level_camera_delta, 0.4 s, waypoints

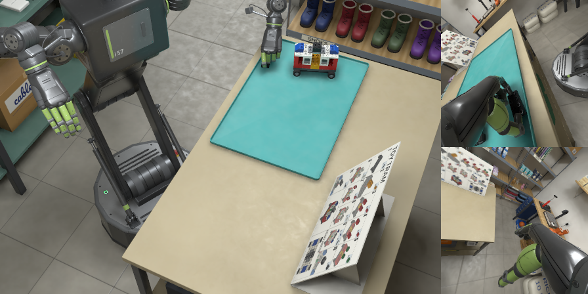R -425 1060 955, 0 100 0, 58 0 -82, 96, tips 15 -12 123, 21 106 124, 4 106 125, -13 107 122, -28 104 102. L 141 1493 1608, 0 100 0, 20 0 98, 30, tips 16 -16 108, 16 -78 108, 6 -44 70, -10 -40 62, -21 -39 56. Base. Camera 2323, -2 78 62, 100 3 0

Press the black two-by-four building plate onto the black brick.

R500500500t500500500 L501455500500500500485t500490498i501509497m500500496r500499496l500499497 B500500500
